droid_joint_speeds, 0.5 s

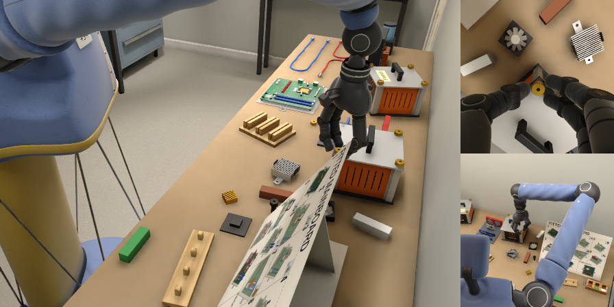R joints 116 35 -121 106 -70 16 44, 759 -207 138, 0 0 -100, -40 92 0, 19, tips 0 -22 176, 15 20 178, -15 20 178. Torso joints 649. Base. Camera 463 -979 662, 4 82 -57, 100 -4 1

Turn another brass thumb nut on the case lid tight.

[0.06, -0.04, -0.10, 0.00, 0.09, 0.04, -1.72, 0.87, 0.000, 0.000, 0.000, 0.000, 0.000, 0.000, 0.000, 0.000, 0.000, 0.000, 0.000, 0.000, 0.000]
